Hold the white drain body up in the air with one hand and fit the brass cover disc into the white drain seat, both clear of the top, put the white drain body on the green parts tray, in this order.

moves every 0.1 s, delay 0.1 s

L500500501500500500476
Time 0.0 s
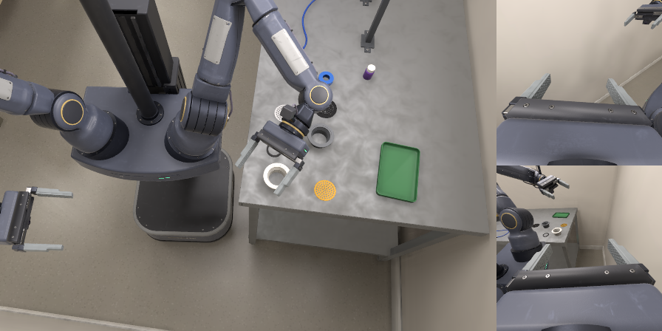C568 R397706292597525501502498400110e334646354 L504701316443528423426523563110e493656419

R506502503500499500500 L503503501501497501500
R515506507500498500500 L507508502503493501500
R525511511500497500500 L512513503505489502500
R533516513500497500500 L515518504506486503500
R538518515500496500500 L518520504507483504500
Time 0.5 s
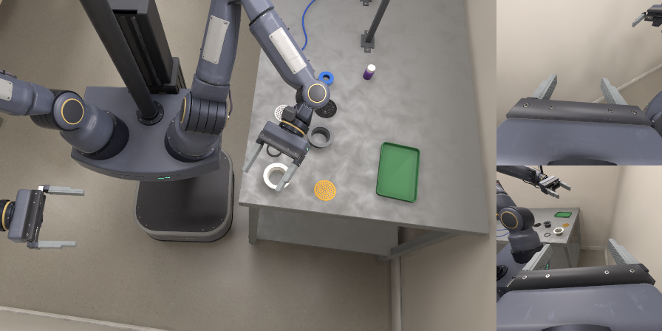C568 R405709295597525504505498400110e334646353 L507705316451531418419518555086e491656419

R539518516500496500500 L518520504508482504500
R538518516500496500500 L518520504508482504500
R538518516500495500500 L517520505507483504500
R538518515500495500500 L517520505507483504500
R538518515500496500500 L517519505508483503500
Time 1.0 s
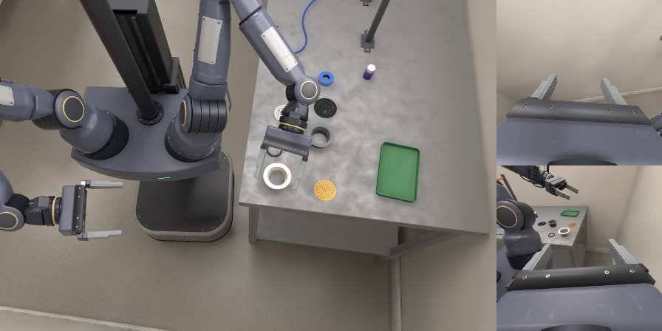C568 R425719303596525512513498401110e336648342 L516716319475539411405506529086e484653418

R538518516501496500500 L516519505508483503500
R538518516501496500500 L517519506508482504500
R538517516500496500500 L516519506507482504500
R538517516500496500500 L516519506507483504500
R538518516500496500500 L516518506507483504500
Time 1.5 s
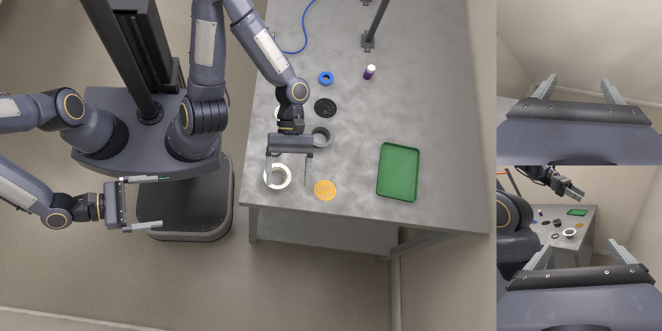C568 R445728312595524520521499402110e343655326 L525726321500550413400497499086e479649414

R539518516500496500500 L517519506508482504500
R538518515500496500500 L516519506508482503500
R538517515500496500500 L516519507508483503500
R538517515500496500500 L516519508507483504500
R538517515500496500500 L516520508508482504500
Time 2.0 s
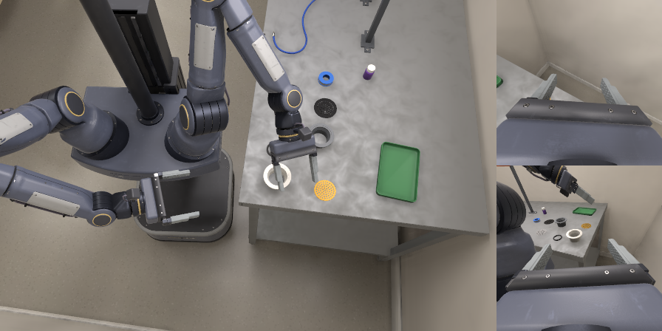C568 R465738320593524527528499404110e356665310 L534736324521562424406492467086e479646408

R537518515500496500500 L516520508508482504500
R538518516500495500500 L516520508508483504500
R538518516500495500500 L517521509507483504500
R537518515500496500500 L518522510507483503500
R537520516500496500500 L518524511508482503500e539518513
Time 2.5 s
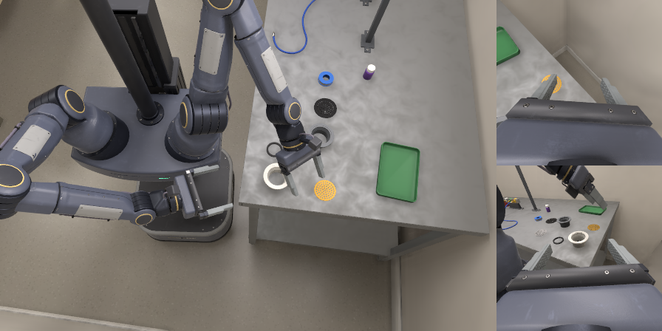C568 R485748328590524535537500407110e375677301 L543747329537573442421492439086e487645403

R536520515500496500500 L518525511508483504500e539517505
R535521514500496500500 L520526511507483503500e538514493
R534522514500497500500 L521528511507483503500e538513484
R530521513500497500500 L519526510507484503500e535512482
R524517511500497500500 L516522509506487503500
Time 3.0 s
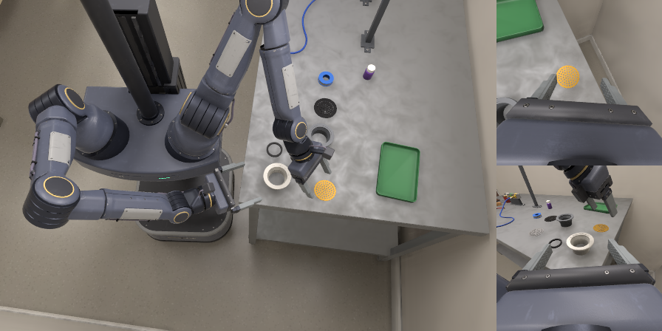C568 R502758335588524541543500410110e395690299 L552759334546581463441496419086e507653404

R516512507 L511515507504491502500
R509508505 L507510505503494501500
R504503503 L503505503
L500502502
R500499501
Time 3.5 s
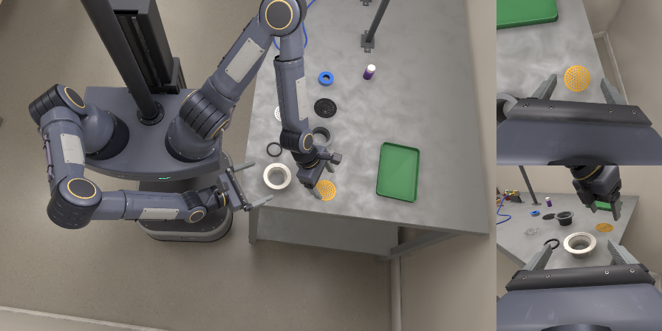C568 R510764339587524544545500411110e404696300 L558768336547585476455500411086e517658400

hold
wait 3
R498499501 L499498502
L499497502
hold
R499499501
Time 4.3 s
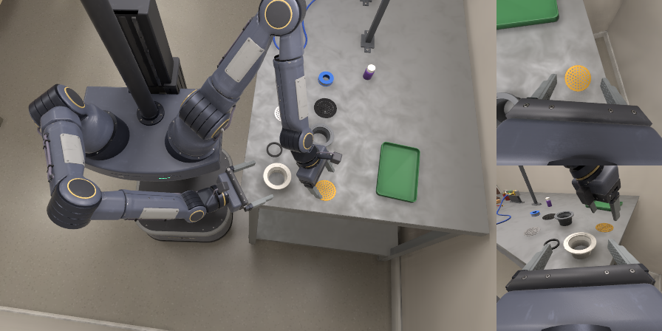C568 R510764339587524544545500411110e404696300 L558767337547585476455500411086e516658400

hold
hold
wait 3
R505504504 L502506500
R511509506 L505513498
R517515510 L509520498
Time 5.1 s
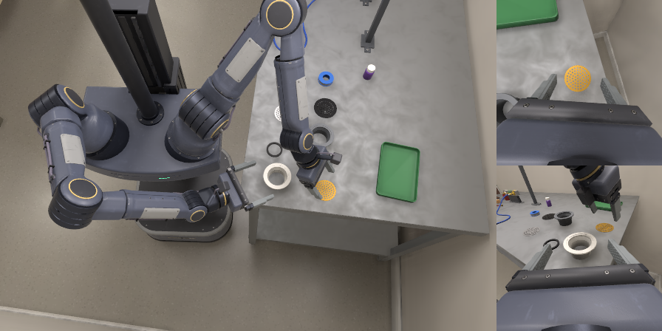C568 R512765339587524544545500411110e404697300 L559769337547585476454500411086e518659401

R520516511 L509522498
R520515511 L505521498
R518511510 L502516499
R513506508 L500510500
R509502506 L499506501
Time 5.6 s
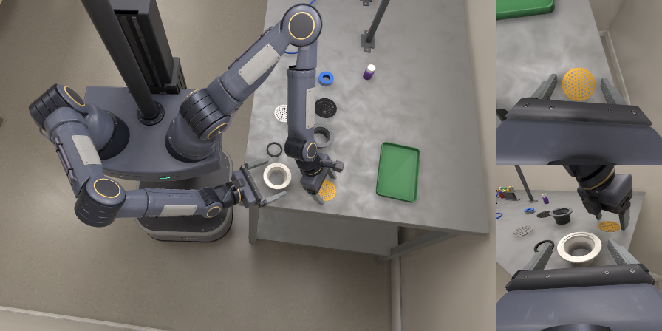C568 R521772344587524544545500411110e414705303 L562779335547585476454500411086e529674405

R505501503 L499504501
R502500502 L499502501
L499503501
hold
hold
R500500500500499500460 L499503501500500501460
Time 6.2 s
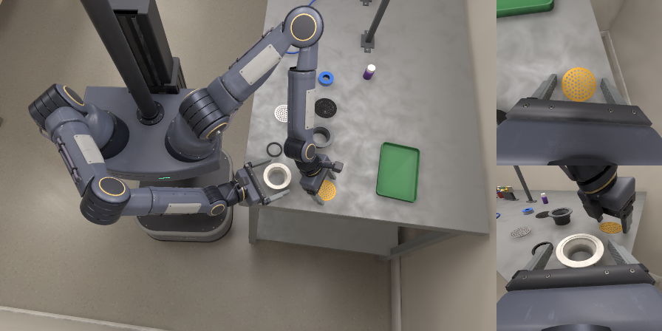C568 R524773346587524544545500411110e416707305 L562780335548584476454500411086e531676406

R500500500500499500460 L499503501500500501460
R499499501500500500460 L499503501500500501460
hold
R499499500500500500460 L499503501500500501460
R500500500500500500460 L498503499500500501490
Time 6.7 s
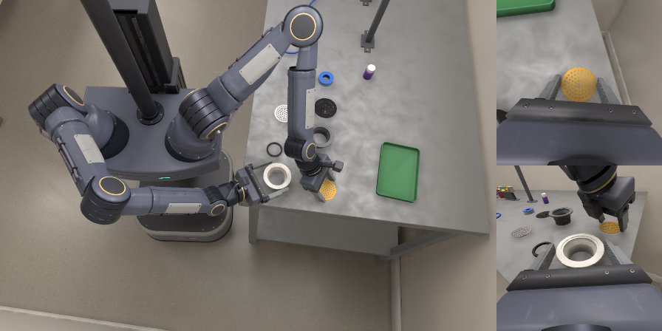C568 R524773346586524544545500411089e416707305 L562780336548584476455500411069e531676406

R500500500500500500490 L499503500500500501490
R499500500500500500490 L499503500500500501490
R499500500500500500490
hold
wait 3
R499495500 L499492501
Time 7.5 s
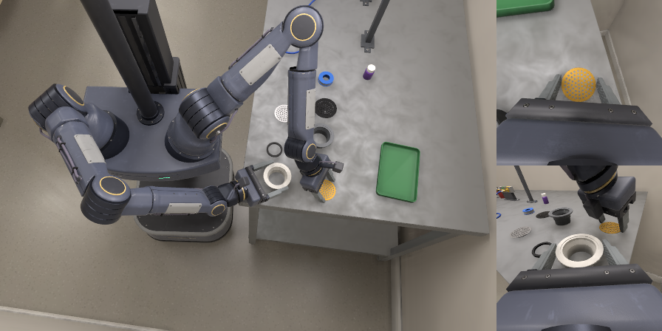C568 R524773346586524544546500411087e416707305 L562780336547585476454500411068e531676406

R499489501500499500500 L499479501
R499480501500498499500 L497461501500501500500
R499476501499497499500 L494451502500502499500e446435469
R499478501 L493456502500503499500e442440461
R501482501500498500500 L493467502500504500500e451458466
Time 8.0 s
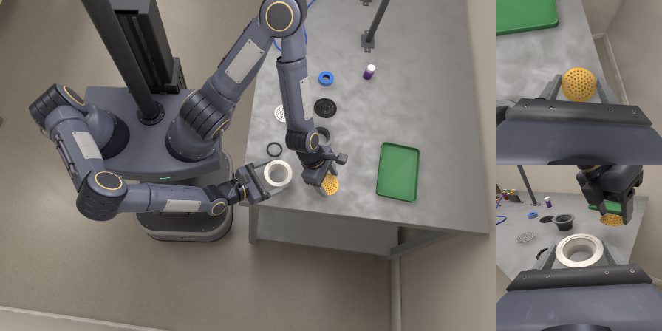C568 R524767346585524546548500412087e416701306 L561767336547585475454500411068e517658399

R502486501500497500500 L495475501500504500500e465478487
R503486501500497500500 L495474502500504500500e479496520
R505482501500495500500 L493465503499505500500e487515559
R510476501500492500500 L491453504499507500500e489529578
R518473499500489499500 L485451506500510500500
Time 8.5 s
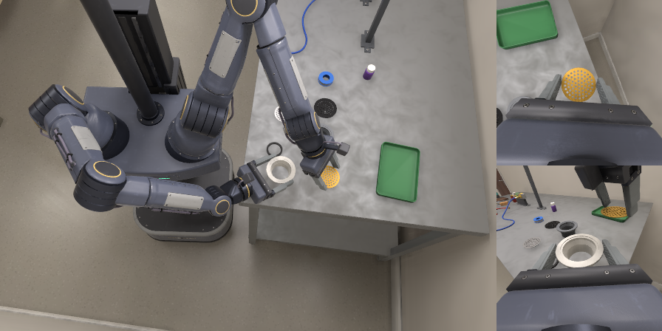C568 R526757346582524552554500416087e417694310 L558749336545585471446500416068e500648401

R524475498500486499500 L479456508500512500500
R525479498500485500500 L474468509500512500500
R523482498500485500500 L471480510500510500500
R517487498500489500500 L470496508501508500500
R510492499500494500500 L471512506500507501500
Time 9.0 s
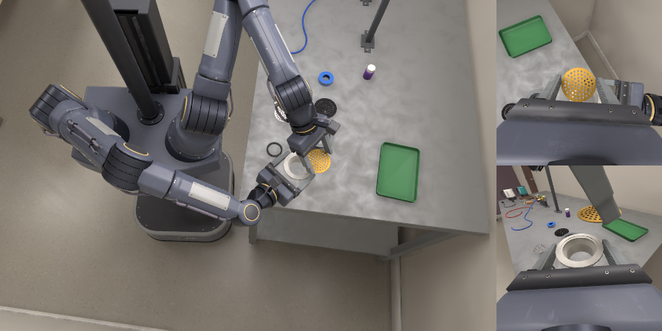C568 R538746345566525571573500432087e430696321 L547731341539584463432500427068e491665430

L478520502
L488520500500502500500
R500499500500500499500 L495516499
L497511500
L498505500
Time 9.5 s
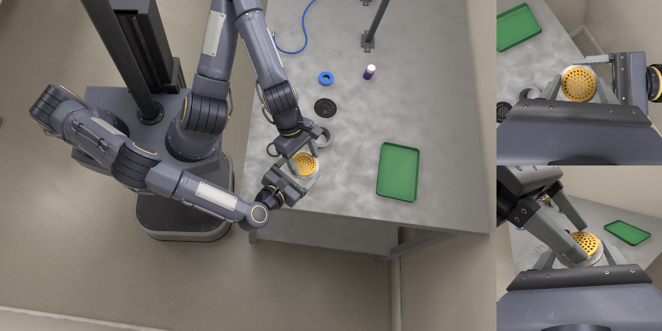C568 R540745344564524573576500434087e433700324 L539740341537585462428500431068e488667432

hold
hold
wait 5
L501500501
L502502502
L501502501
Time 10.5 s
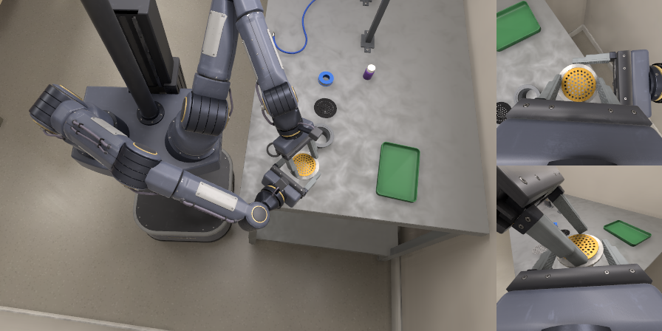C568 R540745345564524573576500434087e434700324 L539741341537585462428500430068e489666432

L500501501
L499501501
hold
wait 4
L498500500
hold
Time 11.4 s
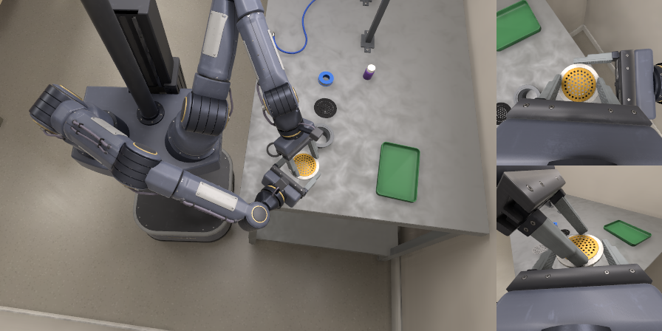C568 R540745345564524573576500435087e434700324 L540742341537585462428500431068e489666432

hold
L499500500
hold
L499500500500500500510
L499500500500500500508
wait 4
